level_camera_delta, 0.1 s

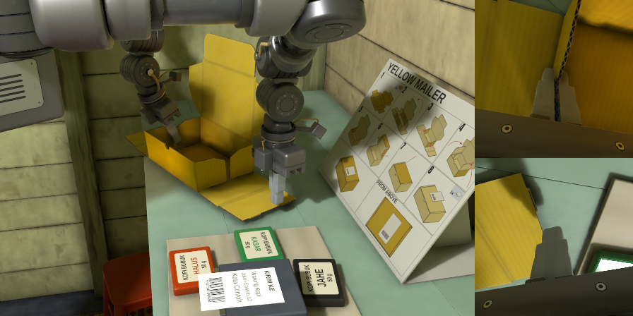R 72 523 885, 0 100 0, 55 0 -84, 0. L -168 534 1212, 31 93 20, 59 -2 -81, 2. Base. Camera 571, -1 44 90, 100 1 0

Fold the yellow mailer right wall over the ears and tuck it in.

R504504496500494500500 L500500501498500498498
